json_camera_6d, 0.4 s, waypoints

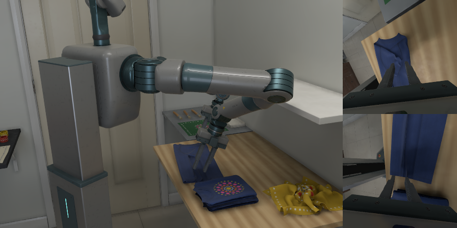R 123 230 1561, -34 90 27, 94 30 16, 36. L 170 126 1866, -34 90 26, 94 31 16, 36. Base. Camera 764, -5 -95 -30
{"right": {"position": [0.123, 0.230, 1.561], "rotation": [-0.060, -0.305, 0.951, 0.940, 0.303, 0.156], "gripper": 0.036}, "left": {"position": [0.170, 0.126, 1.866], "rotation": [-0.064, -0.301, 0.952, 0.939, 0.306, 0.159], "gripper": 0.036}, "base": [0.000, 0.000, 0.000]}

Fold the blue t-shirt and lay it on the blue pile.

{"right": {"position": [0.117, 0.227, 1.561], "rotation": [-0.061, -0.305, 0.950, 0.942, 0.297, 0.155], "gripper": 0.036}, "left": {"position": [0.163, 0.122, 1.866], "rotation": [-0.079, -0.300, 0.951, 0.940, 0.295, 0.171], "gripper": 0.036}, "base": [-0.017, 0.027, -0.033]}
